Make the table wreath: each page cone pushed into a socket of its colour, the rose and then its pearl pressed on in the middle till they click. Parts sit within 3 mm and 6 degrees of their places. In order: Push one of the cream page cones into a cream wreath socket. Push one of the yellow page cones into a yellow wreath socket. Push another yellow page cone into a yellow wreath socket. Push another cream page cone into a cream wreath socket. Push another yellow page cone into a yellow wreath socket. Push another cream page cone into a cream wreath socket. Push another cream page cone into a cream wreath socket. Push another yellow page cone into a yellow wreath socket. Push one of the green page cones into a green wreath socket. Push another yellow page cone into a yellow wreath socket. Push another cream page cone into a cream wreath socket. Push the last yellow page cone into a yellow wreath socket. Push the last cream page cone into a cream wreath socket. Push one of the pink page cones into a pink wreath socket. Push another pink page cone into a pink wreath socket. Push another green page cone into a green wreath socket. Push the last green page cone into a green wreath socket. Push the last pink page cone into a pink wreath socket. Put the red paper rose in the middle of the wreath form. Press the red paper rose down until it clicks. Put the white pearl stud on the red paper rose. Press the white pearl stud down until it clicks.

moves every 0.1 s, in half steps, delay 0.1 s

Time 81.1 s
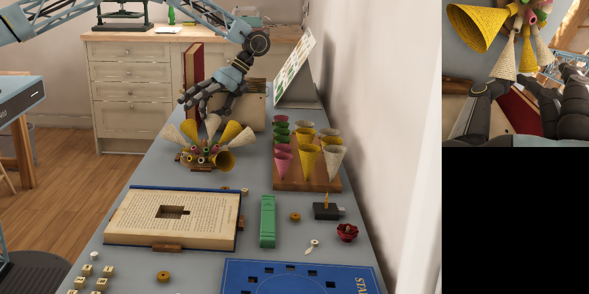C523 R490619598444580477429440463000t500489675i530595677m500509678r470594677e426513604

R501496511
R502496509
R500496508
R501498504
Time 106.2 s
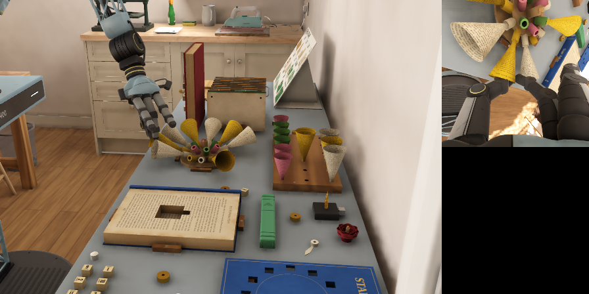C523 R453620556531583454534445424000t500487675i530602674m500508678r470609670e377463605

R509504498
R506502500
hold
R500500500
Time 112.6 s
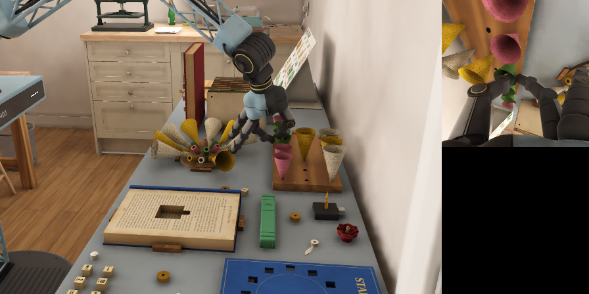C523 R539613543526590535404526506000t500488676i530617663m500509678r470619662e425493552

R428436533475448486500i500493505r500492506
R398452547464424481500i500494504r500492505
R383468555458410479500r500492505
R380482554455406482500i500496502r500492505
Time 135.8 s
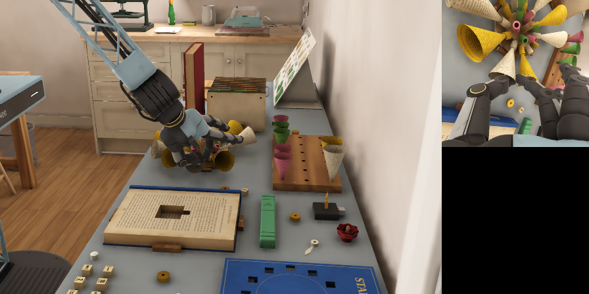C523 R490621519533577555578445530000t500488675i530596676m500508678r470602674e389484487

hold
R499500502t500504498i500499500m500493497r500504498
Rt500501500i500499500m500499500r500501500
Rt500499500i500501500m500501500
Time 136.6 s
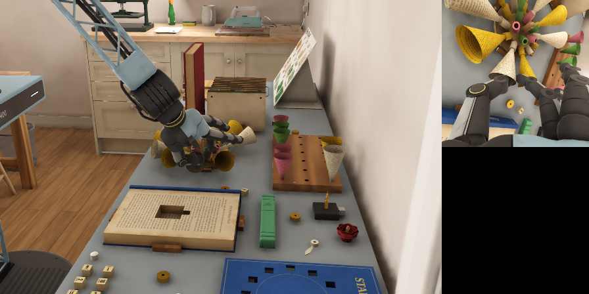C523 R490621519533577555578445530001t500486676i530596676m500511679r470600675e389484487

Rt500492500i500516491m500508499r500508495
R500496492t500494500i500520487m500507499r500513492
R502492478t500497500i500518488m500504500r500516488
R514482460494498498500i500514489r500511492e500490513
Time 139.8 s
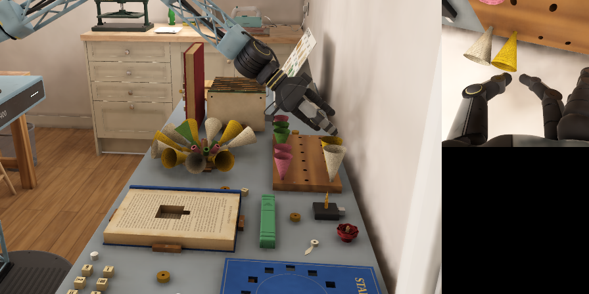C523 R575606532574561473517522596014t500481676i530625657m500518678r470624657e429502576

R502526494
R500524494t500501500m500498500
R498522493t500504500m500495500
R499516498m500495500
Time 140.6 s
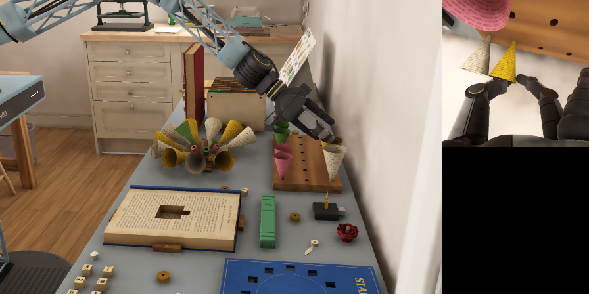C523 R575612531575561473517522596000t500486676i530625657m500509679r470624657e431508580

Rt500502500m500499499
R501498498t500502499i500499501m500495497r500499501
R501488498t500504497i500495504m500490495r500494505
R500476500t500507497i500493506m500487494r500493506
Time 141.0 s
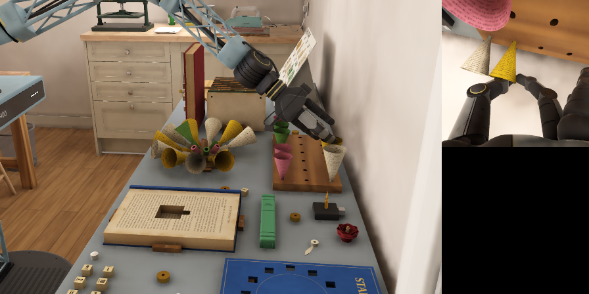C523 R575611531575561473517522596000t500487676i530624658m500509678r470623658e431507579

R496466505496502505500i500493506m500488495r500492506
R493462510495502511500i500492506r500492506
R492458512494502513500i500492506r500492506e485454425
R487462515497502518500i500492506r500492505e486464429
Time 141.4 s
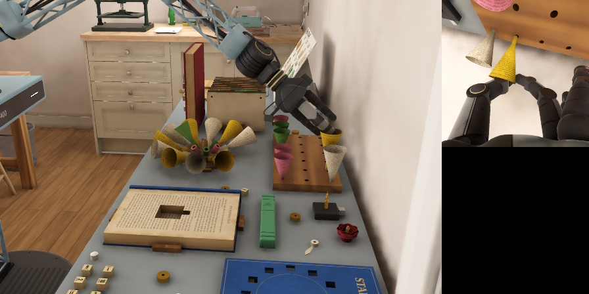C523 R574604532571564470517526595000t500487675i530614666m500508678r470613666e428499568

R477474527501500525500i500492505r500492505e487470425
R471482529505498531500i500492505r500492505e487478423
R466484530509498532500i500494504r500492505e492486435
R458488535514496536500i500493504r500492505e493492439
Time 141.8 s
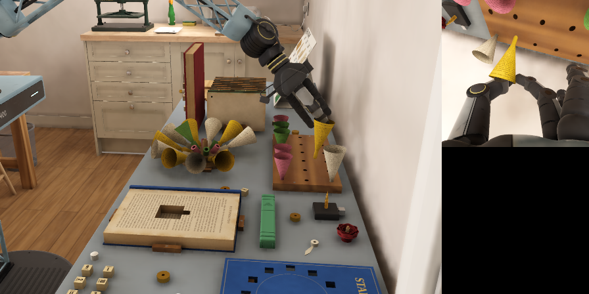C523 R568600538558576471512527596000t500487675i530605671m500508678r470604672e426494555

R444496540523490542500i500495503r500493504e495496434
R432502538529484548500i500498501e497504418
R419510532535478552500i500498501r500498501
R413518524540474554500
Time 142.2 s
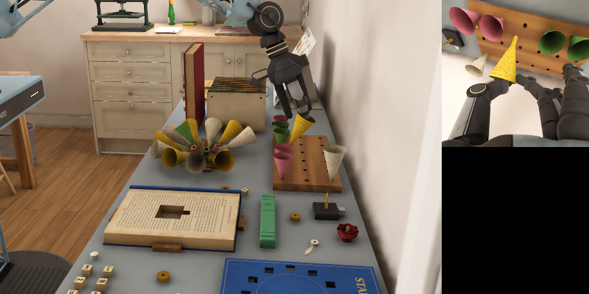C523 R555600546533594490495512599000t500487675i530601674m500508678r470598676e425494541

R411528513543470552500
R419536507545468551500
R433548507548466548500
R450556508549468544500e549624454
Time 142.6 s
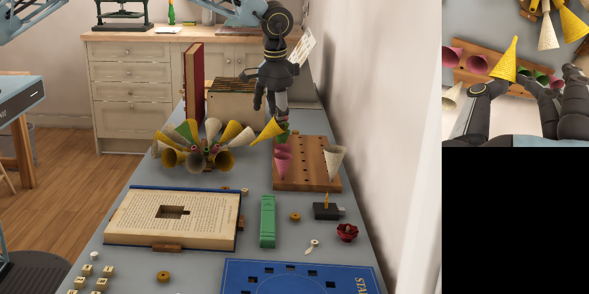C523 R538606550499598522475478594000t500487675i530600675m500508678r470597676e428506523

R470560510545472537500e556634488
R487554517538478528500e559632513
R495542515527484521500
R497530510517490513500
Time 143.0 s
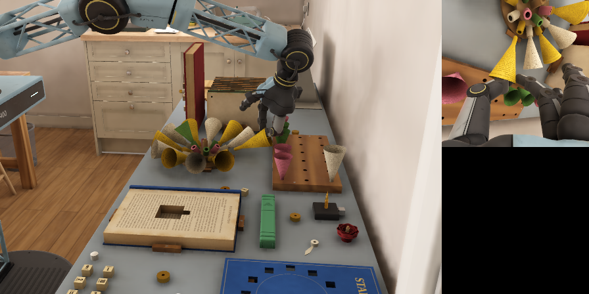C523 R533616553475586544467449580000t500487675i530600675m500508678r470597676e438530522

R498516506
hold
hold
hold
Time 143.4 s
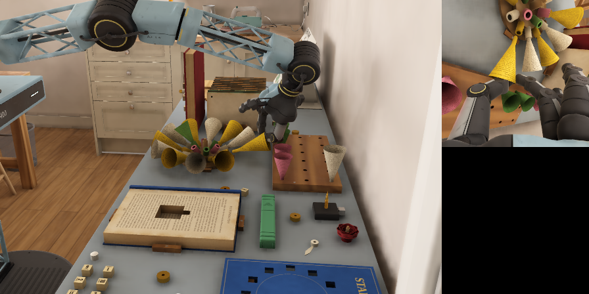C523 R533618553472584547467446577000t500487675i530600675m500508678r470597676e440535523

hold
R497502503499500502500
R493502508499498502500
R491502508499498502500
R490502505
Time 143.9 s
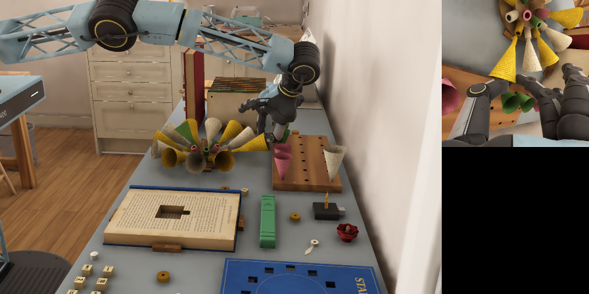C523 R532618554471584546467446577000t500487675i530600675m500508678r470597676e440535524

R489502501
R487504500
R487504500i500499500m500490496r500499500
R487506500
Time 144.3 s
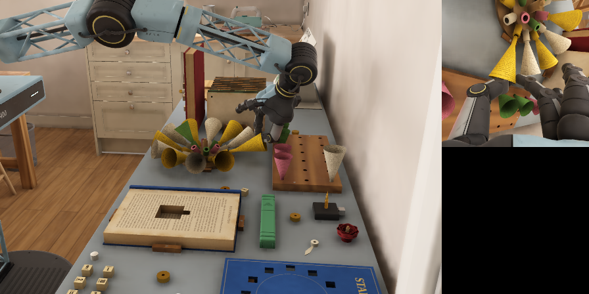C523 R530619555470584546467446577000t500487675i530600675m500508678r470597676e439532522

R489504501
R489504503i500497501r500498500
R489502501
R487504500
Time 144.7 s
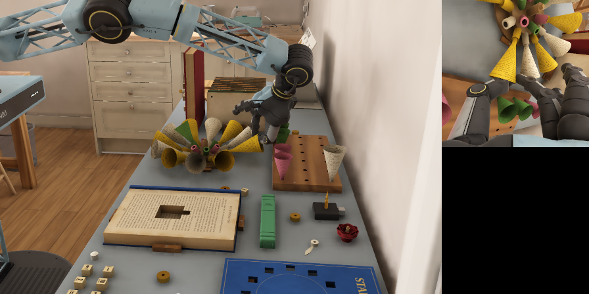C523 R528620555470584546467446577000t500488675i530597675m500508678r470595676e437529521

R487504500
R489504503
R493502502
hold
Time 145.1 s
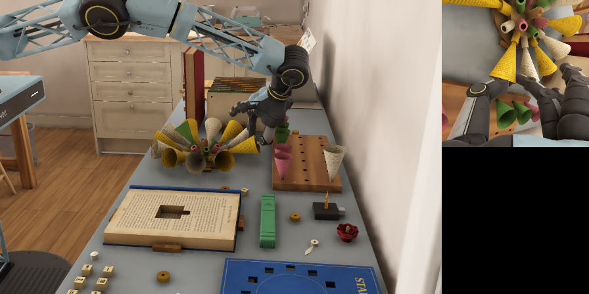C523 R526621555470584546467446577000t500488675i530596676m500508678r470594676e436527520

hold
hold
R498500499t500504499m500494498
R498500501t500501500m500499500
Rt500499500m500501500
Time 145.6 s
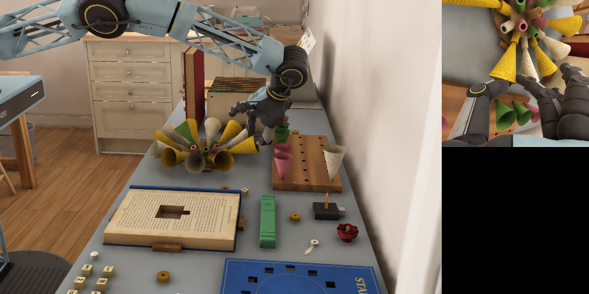C523 R525621555470584546467446577000t500487675i530596676m500508678r470594676e436527519

hold
R498500499t500499499m500501499
Rt500498500
Rt500495500i500502499m500505500r500502499
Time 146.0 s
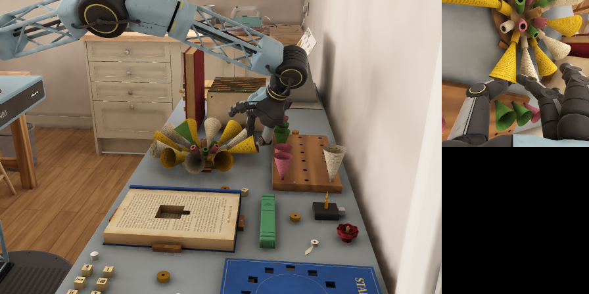C523 R525621555470584546467446577001t500486675i530596676m500510678r470594676e436526519

R502500501t500492500i500515492m500508500r500516492
R508496500i500517491m500507500r500520489
R518488501t500497500i500516490m500504500
R531472501495502494500i500514490r500516489
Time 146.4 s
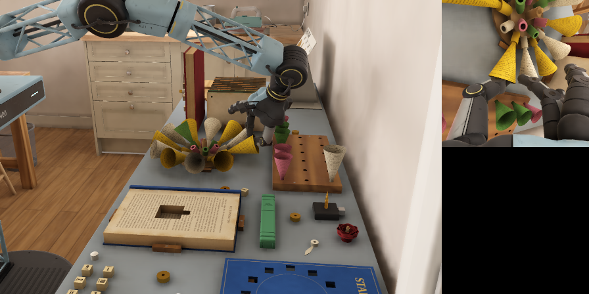C523 R527620555470584546467446577014t500479675i530612667m500517678r470612667e437528520

R540458497492504485500t500501500i500512491r500511492
R547444476484506470500i500509492r500509493
R553442449475508457500r500504496
R561448429471510450500i500503497
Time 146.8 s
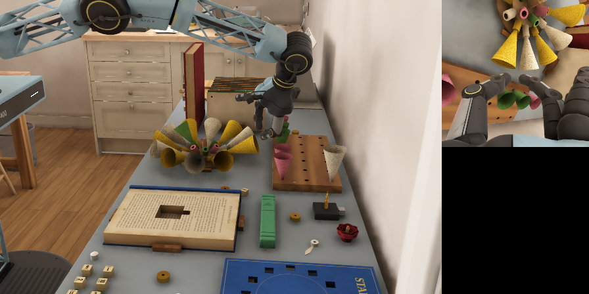C523 R535612553483590540463457582014t500480675i530621660m500517678r470623659e433518522

R570458421473510444500
R580470415474510442500i500505496r500501499
R583476412474510442500i500505496
R582484414475510444500
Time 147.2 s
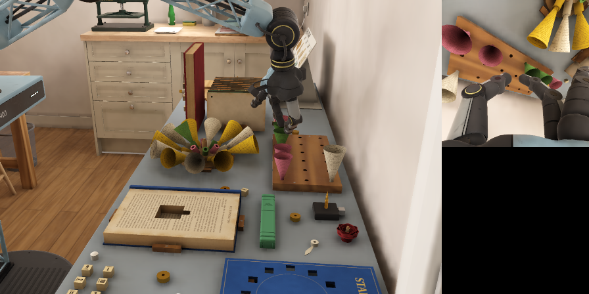C523 R550604536520595522459488590014t500480675i530622659m500517678r470624657e425503519

R578494419477508445500i500501499
R567504428481508453500i500501499
R553512443484506462500
R537514461491506474500i500502498
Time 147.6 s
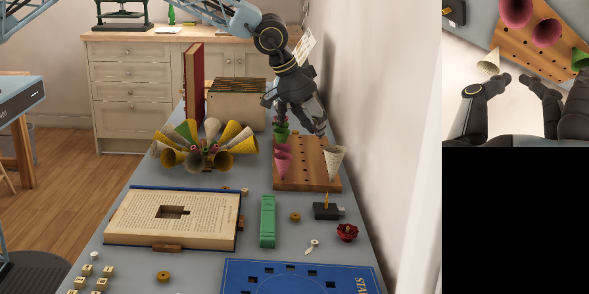C523 R566603521552585507464514592014t500480675i530623659m500517678r470624657e423501518

R522514475495504482500
R510508486
Ri500503497
hold
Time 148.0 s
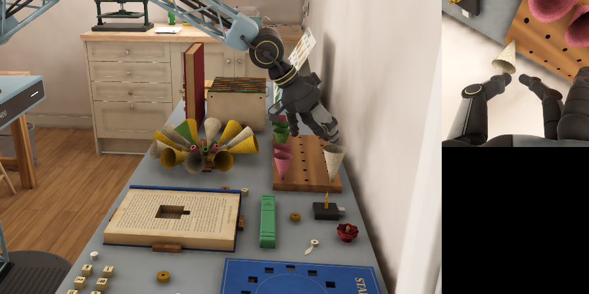C523 R570605516560580503468520593014t500480675i530623659m500517678r470624657e424502517

hold
hold
R501510498
R503522497
R504530495
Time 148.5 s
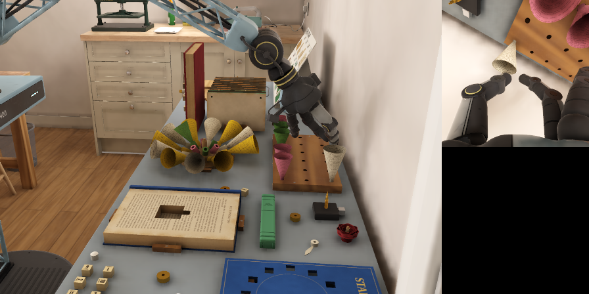C523 R570606516560580503468521593014t500480675i530623659m500517678r470624657e424503517

R501528496i500502498m500499500
R501520496t500504500m500496500
R501516496
R501510498m500496500
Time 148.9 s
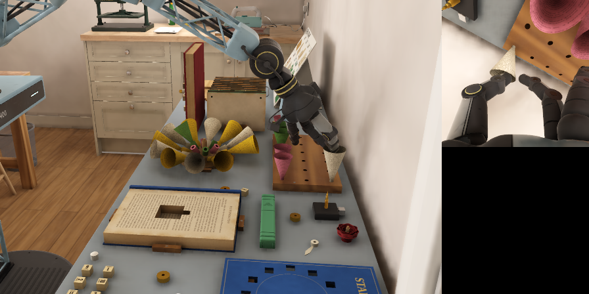C523 R571611515560580503468521593009t500482675i530622660m500515678r470624657e426506516

Rt500504500m500496500
Rm500496500
Rt500504500m500496500
Rt500504500m500495500
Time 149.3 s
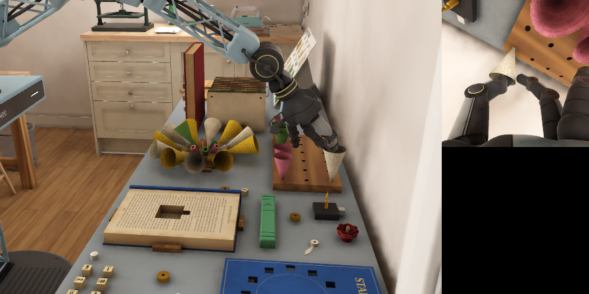C523 R571612515560580503468521593002t500485675i530622660m500511678r470624657e426506516

R500498500
R500488500t500500499m500498499
R500476500t500503499i500501499m500494497r500497503
R496452501501500502500t500505497i500497502m500490495r500493506
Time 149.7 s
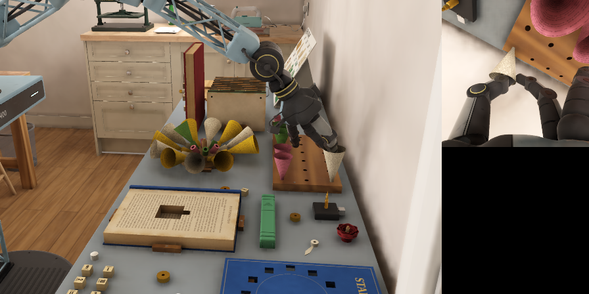C523 R571611515560580503468521593000t500487676i530622660m500509678r470624657e425505516

R487432500504500507500t500507497i500493506m500490495r500493506
R470412503515502521500i500492506m500490495r500492506
R449404510525502535500i500494504r500492506e477476485
R431416513532504545500i500495503m500490496r500492506
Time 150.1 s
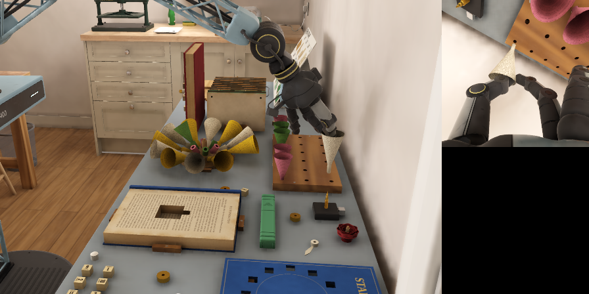C523 R566597516553584508468512594000t500488675i530613667m500508677r470616664e421499515

R424434517535504550500i500494504r500492505
R415470520538506553500i500493504r500492505
R405506524540506556500i500493504r500492505
R400544528542504556500r500492505
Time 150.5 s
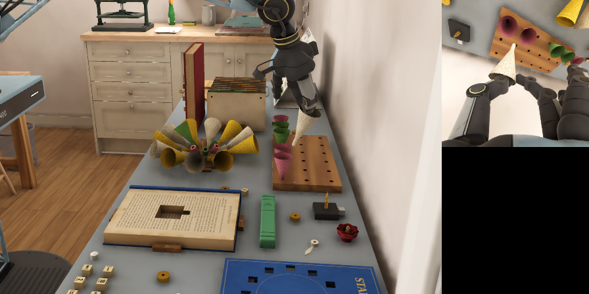C523 R550586520524593528472479594000t500488675i530605672m500508677r470607670e421501510

R404570534541502552500i500495502r500492505
R417592534539502549500
R429602535539500545500i500495502r500497501
R451600531535496538500i500495502
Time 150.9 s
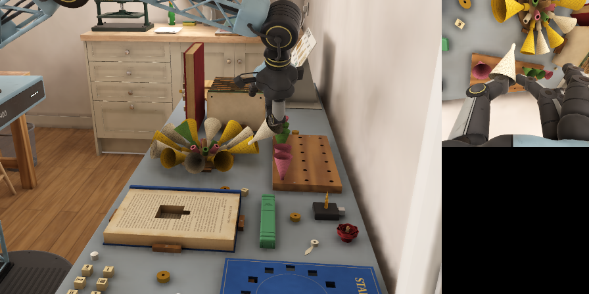C523 R530602527491583554489445583000t500487675i530599674m500508677r470598676e425516503

R472588525529496529500
R486564519521496519500r500498501
R494544513513496512500
R496522505507498506500
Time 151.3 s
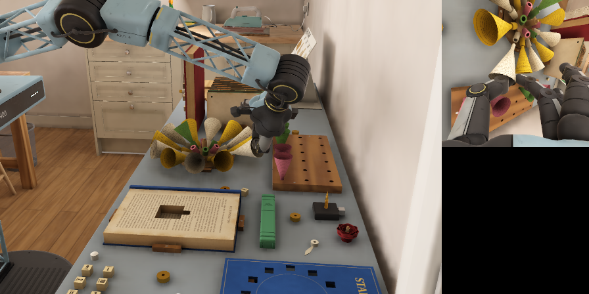C523 R526615531479572566495432573000t500487675i530595676m500508677r470597676e431534501

hold
hold
hold
hold
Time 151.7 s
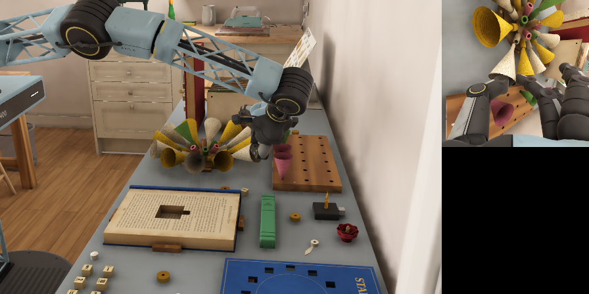C523 R525617532477571567496431572000t500487675i530595676m500508677r470595676e431536501

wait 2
R499500504502500501500
R498502508503500503500
R495504509
R491504508501500502500
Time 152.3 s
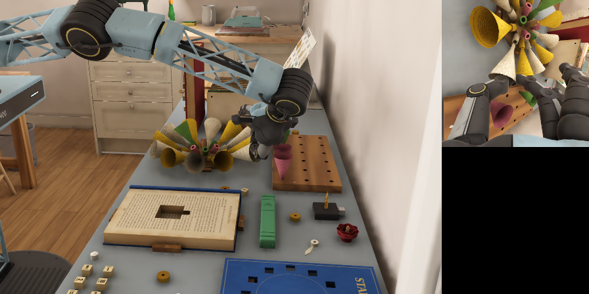C523 R525617533476570568497430571000t500487675i530595676m500508677r470595676e432537502

R489502507
R490504505
R492504506
R490504505
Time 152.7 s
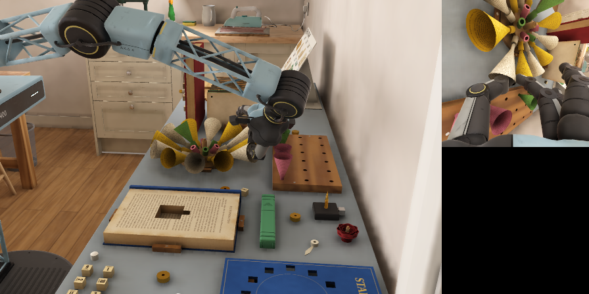C523 R523618534476569568498430571000t500487675i530595676m500508677r470595676e431535501

R490502505
R489504507
R491504508
R491504508
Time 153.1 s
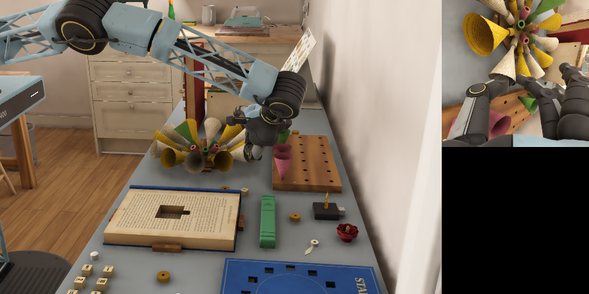C523 R521619536476569568498430571000t500487675i530595676m500508677r470595676e430532500

R492504506
R492504506
R492502506
hold
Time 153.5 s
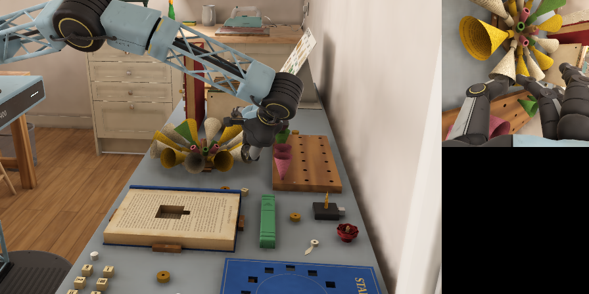C523 R520620537476569568498430571000t500487675i530595676m500508677r470595676e429531499

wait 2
R498502501t500505498m500493497r500499500
Rt500501499m500498499r500499500
Rt500499500m500501500r500501500
Rr500501500
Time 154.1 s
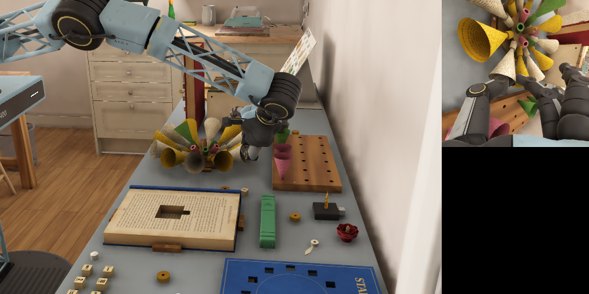C523 R519620537476569568498430571000t500487675i530595676m500509678r470594677e429530499

Rt500499500m500501500
Rt500499500
Rt500496500m500503500
R500498500t500493500i500511494m500507500r500511494
